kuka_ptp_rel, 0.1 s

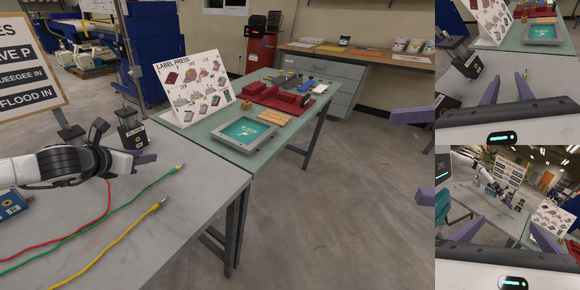R joints 22 52 25 117 -60 91 -42, 384 -240 325, 30 90 -33, 94 -23 23, 128. L joints 86 66 -102 111 -145 35 61, 614 265 93, 79 -21 -57, -26 -96 -1, 42. Torso joints 365. Base. Camera 157 7 489, 80 6 -60, 7 -100 0

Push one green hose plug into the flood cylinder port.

L: PTP_REL {A1 1.38, A2 -0.73, A3 -2.23, A4 -1.87, A5 4.93, A6 -4.20, A7 -6.41}
